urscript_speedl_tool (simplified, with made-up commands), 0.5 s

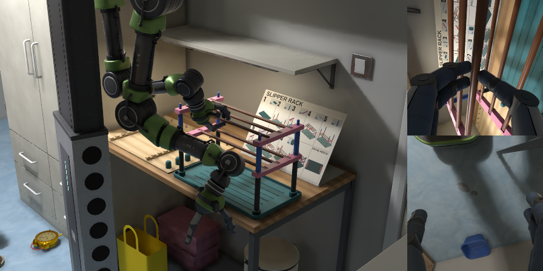R 18 928 1406, 0 100 0, 89 0 45, 126, tips 0 -75 146, 12 74 147, -12 74 147. L 71 711 1810, 64 50 58, -37 87 -34, 7, tips 0 12 145, 12 -12 146, -12 -13 146. Base. Camera 1007, 0 39 92, 100 0 0

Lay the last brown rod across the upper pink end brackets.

right: speedl(in_tool([0.000, 0.000, 0.000, 0.00, 0.00, 0.00]), a=5)
right: rq_move(0)
right: set_thumb([0.000, 0.000, 0.000])
right: set_index([0.000, 0.000, 0.000])
right: set_middle([0.000, 0.000, 0.000])
left: speedl(in_tool([0.001, 0.002, -0.001, 0.00, 0.00, 0.00]), a=5)
left: rq_move(255)
left: set_thumb([0.000, 0.017, 0.007])
left: set_index([0.000, -0.015, 0.006])
left: set_middle([0.000, -0.014, 0.006])
set_base([0.000, 0.000, 0.000])
